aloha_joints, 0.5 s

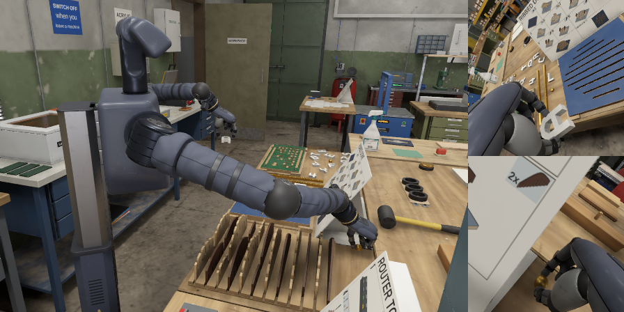R joints 69 36 -91 65 44 -44 76, 712 -264 32, 10 17 -98, 93 -37 3, 7, tips 15 31 124, 16 62 125, 6 44 71, -10 40 63, -21 39 56. L joints 96 82 -85 139 67 -75 39, 425 290 273, 6 19 -98, -96 30 0, 21, tips 15 -22 124, 15 -70 126, 6 -45 63, -10 -43 56, -22 -42 51. Torso joints 780. Base. Camera 4 -1010 653, 31 89 -32, 95 -32 2
[1.674, 1.426, -1.480, 2.425, 1.170, -1.303, 0.687, 0.22, 0.015, -0.022, 0.124, 0.015, -0.070, 0.126, 0.006, -0.045, 0.063, -0.010, -0.043, 0.056, -0.022, -0.042, 0.051, 1.204, 0.636, -1.581, 1.141, 0.769, -0.763, 1.335, 0.07, 0.015, 0.031, 0.124, 0.016, 0.062, 0.125, 0.006, 0.044, 0.071, -0.010, 0.040, 0.063, -0.021, 0.039, 0.056, 0.780, 0.000, 0.000, 0.000]

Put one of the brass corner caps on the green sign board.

[1.674, 1.426, -1.480, 2.427, 1.169, -1.304, 0.689, 0.06, 0.015, -0.031, 0.123, 0.016, -0.059, 0.124, 0.006, -0.045, 0.063, -0.010, -0.043, 0.056, -0.021, -0.042, 0.051, 1.358, 0.932, -1.581, 1.524, 0.985, -0.824, 1.084, 0.00, 0.016, 0.041, 0.121, 0.017, 0.052, 0.122, 0.006, 0.044, 0.066, -0.010, 0.040, 0.059, -0.021, 0.040, 0.053, 0.780, 0.000, 0.000, 0.000]
